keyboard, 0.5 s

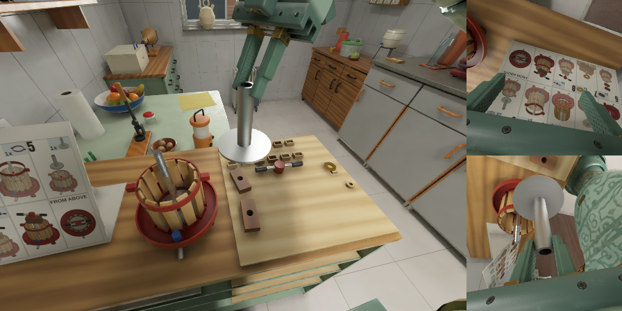R 23 99 257, -35 88 -31, 67 0 -75, 26. L -421 176 103, -5 99 16, -96 0 -27, 110. Base. Head -16 43. Camera 1318, 0 69 73, 100 0 0

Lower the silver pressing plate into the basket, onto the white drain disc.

R> a129 r19 s8 x10
